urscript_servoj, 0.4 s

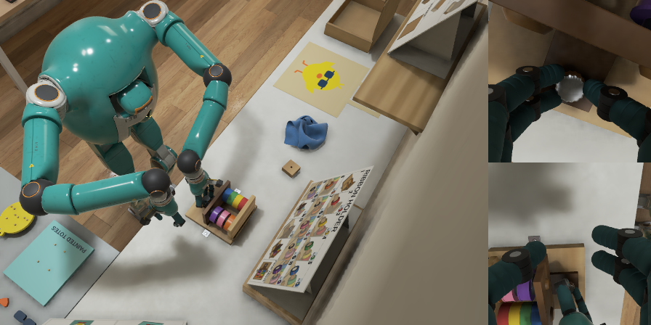R joints 90 65 -61 93 93 -97 -136, 515 -243 183, 0 -1 -100, -100 -7 0, 37, tips 0 -28 145, 12 26 147, -12 26 147. L joints 101 15 -85 69 -100 80 9, 512 -74 47, 15 8 -98, 40 -92 -1, 15, tips 0 19 144, 12 -12 146, -12 -13 146. Torso joints 458. Base. Camera 959 -486 1298, -30 42 -86, 80 61 2
servoj([1.5670, 1.1338, -1.0671, 1.6309, 1.6182, -1.6873, -2.3657]) # right
rq_move(181) # right
set_thumb([0.000, -0.028, 0.145]) # right
set_index([0.012, 0.026, 0.147]) # right
set_middle([-0.012, 0.026, 0.147]) # right
servoj([1.7672, 0.2691, -1.4817, 1.2004, -1.7438, 1.3971, 0.1647]) # left
rq_move(225) # left
set_thumb([0.000, 0.019, 0.144]) # left
set_index([0.012, -0.012, 0.146]) # left
set_middle([-0.012, -0.013, 0.146]) # left
set_torso([0.458])
set_base([0.000, 0.000, 0.0000])

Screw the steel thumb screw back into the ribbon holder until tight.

servoj([1.5661, 1.1340, -1.0671, 1.6303, 1.6182, -1.6869, -2.3667]) # right
servoj([1.7563, 0.3352, -1.4874, 1.2930, -1.7507, 1.3067, -0.2894]) # left
rq_move(255) # left
set_thumb([0.000, 0.003, 0.137]) # left
set_index([0.012, 0.003, 0.140]) # left
set_middle([-0.012, 0.003, 0.140]) # left
set_base([0.000, 0.000, -0.0007])
